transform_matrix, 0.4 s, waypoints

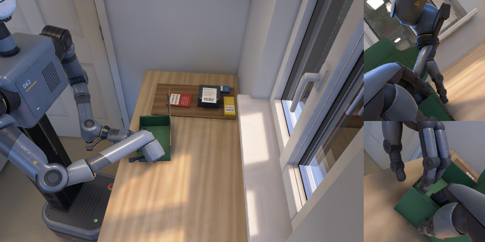R 510 15 852, 0 -1 -100, -38 93 -1, 5, tips 16 48 123, 26 71 124, 6 69 123, -14 68 121. L 430 26 890, 60 4 -80, -79 -9 -61, 35, tips 16 -22 124, 26 -78 126, 6 -70 124, -15 -71 121. Base. Camera 818 -641 1896, -16 65 -74, 97 24 0
right matrix: -0.925 -0.379 -0.003 0.510 -0.379 0.925 -0.011 0.015 0.007 -0.009 -1.000 0.852; gripper: 0.005; thumb: 0.016 0.048 0.123; index: 0.026 0.071 0.124; middle: 0.006 0.069 0.123; ring: -0.014 0.068 0.121
left matrix: 0.093 -0.791 0.604 0.430 -0.995 -0.088 0.039 0.026 0.022 -0.605 -0.796 0.890; gripper: 0.035; thumb: 0.016 -0.022 0.124; index: 0.026 -0.078 0.126; middle: 0.006 -0.070 0.124; ring: -0.015 -0.071 0.121
base: 0.000 0.000 0.000

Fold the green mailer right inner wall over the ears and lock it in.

right matrix: -0.925 -0.381 -0.008 0.511 -0.381 0.925 -0.012 0.015 0.012 -0.008 -1.000 0.850; gripper: 0.000; thumb: 0.019 0.062 0.117; index: 0.026 0.064 0.123; middle: 0.006 0.064 0.122; ring: -0.014 0.065 0.120
left matrix: 0.099 -0.811 0.576 0.433 -0.995 -0.086 0.049 0.029 0.010 -0.578 -0.816 0.885; gripper: 0.019; thumb: 0.017 -0.022 0.124; index: 0.025 -0.062 0.123; ring: -0.015 -0.070 0.121
